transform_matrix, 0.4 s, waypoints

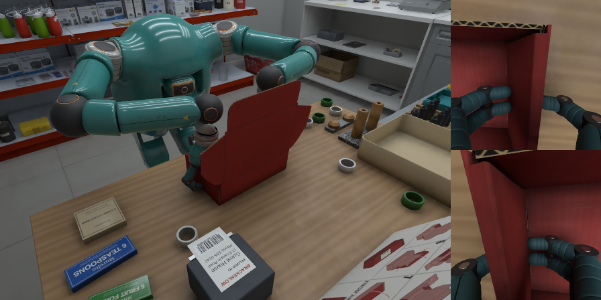R 512 -149 802, 2 -14 -99, -2 99 -14, 5, tips 0 -13 127, 12 10 128, -12 10 128. L 505 84 823, 1 0 -100, -2 100 0, 36, tips 0 26 128, 12 -27 130, -12 -27 130. Base. Camera 1023 -424 1335, -67 47 -58, 58 82 -2
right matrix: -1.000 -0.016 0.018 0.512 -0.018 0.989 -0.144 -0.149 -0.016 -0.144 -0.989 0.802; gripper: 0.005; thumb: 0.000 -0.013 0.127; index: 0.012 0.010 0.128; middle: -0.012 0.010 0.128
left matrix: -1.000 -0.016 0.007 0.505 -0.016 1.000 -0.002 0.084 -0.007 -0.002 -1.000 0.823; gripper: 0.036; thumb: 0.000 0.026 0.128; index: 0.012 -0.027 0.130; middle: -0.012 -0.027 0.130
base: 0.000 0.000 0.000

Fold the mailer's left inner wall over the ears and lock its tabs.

right matrix: -1.000 -0.015 0.009 0.512 -0.017 0.987 -0.161 -0.150 -0.007 -0.161 -0.987 0.789; gripper: 0.000; thumb: 0.000 -0.003 0.124; index: 0.012 0.005 0.127; middle: -0.012 0.004 0.126
left matrix: -1.000 -0.016 0.005 0.506 -0.016 1.000 -0.002 0.086 -0.005 -0.002 -1.000 0.825; gripper: 0.031; thumb: 0.000 0.024 0.129; index: 0.012 -0.024 0.129; middle: -0.012 -0.024 0.130
